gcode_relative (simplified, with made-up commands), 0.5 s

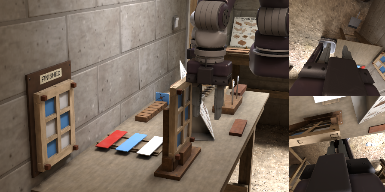R 332 37 309, -2 0 -100, 0 -100 0, 15. L 155 651 385, 0 -1 -100, 100 -1 0, 40. Base. Camera -70 1645 710, 35 -90 -27, -93 -36 1

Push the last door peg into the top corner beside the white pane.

T1 G91 G1 X2.6 Y-0.1 Z0.1 A0.0 B0.0 C0.0 S0.0
T2 G91 G1 X0.5 Y-0.1 Z0.0
M100 (base) -0.4 0.0 0.0
